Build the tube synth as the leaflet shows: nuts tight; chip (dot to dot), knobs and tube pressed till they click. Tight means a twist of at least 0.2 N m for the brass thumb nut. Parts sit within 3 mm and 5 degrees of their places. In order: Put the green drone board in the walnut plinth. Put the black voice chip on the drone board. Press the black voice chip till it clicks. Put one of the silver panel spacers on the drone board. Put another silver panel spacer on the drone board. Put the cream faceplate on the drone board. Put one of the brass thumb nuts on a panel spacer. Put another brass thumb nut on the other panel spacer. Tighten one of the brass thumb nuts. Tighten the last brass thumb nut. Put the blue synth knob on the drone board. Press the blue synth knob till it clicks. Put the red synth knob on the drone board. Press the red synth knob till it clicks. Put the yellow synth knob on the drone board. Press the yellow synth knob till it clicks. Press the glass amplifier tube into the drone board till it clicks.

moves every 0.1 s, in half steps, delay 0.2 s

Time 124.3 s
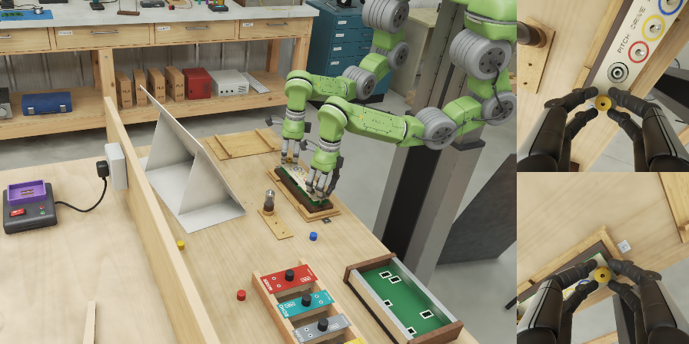C533 R542689570500600500500500600014t518485646i518515646m482515647r482485647e598639621 L563688526500600500553500585013t518515647i518485646m482485647r482515646e638637540

R502502502498378500500e500500502 L500502502500376502500e500502500
R502500502500386502500 L502502502500386502500
R500500502500426502500 L502500502500428500500
L502500502500472500500
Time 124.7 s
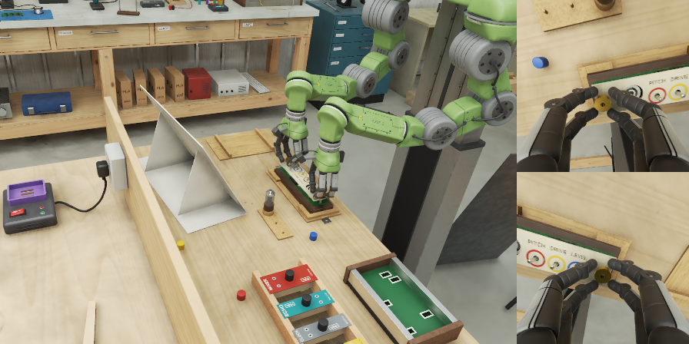C533 R542689569500600500422500563014t518485646i518515646m482515647r482485647e598638621 L563689526500600500467500595013t518515647i518485646m482485647r482515646e638637540

hold
R502498500500500500500 L502500500500500500500
hold
Rt500502500i500498500m500497500r500503500 Lt500497500i500502500m500503500r500498500
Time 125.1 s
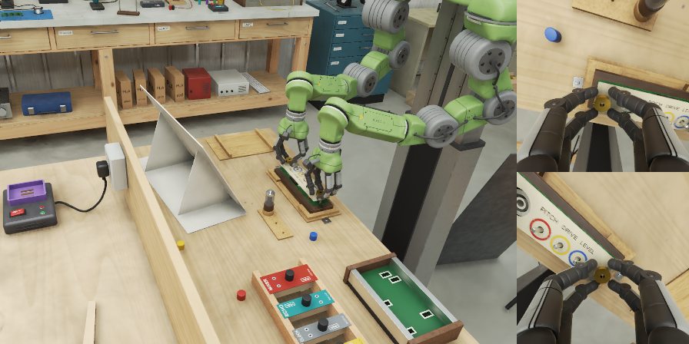C533 R542689570500600500406500535014t518485646i518515646m482515647r482485647e599637621 L563689526500600500439500579013t518515647i518485646m482485647r482515646e638636540

Rt500505500i500496500m500494500r500505500 Lt500494500i500504500m500505500r500495500
Ri500495500r500505500
Rt500505500i500495500m500494500r500505500 Lt500494500i500504500m500505500r500495500
Rt500505500i500495500m500494500r500505500 Lt500494500i500504500m500505500r500495500
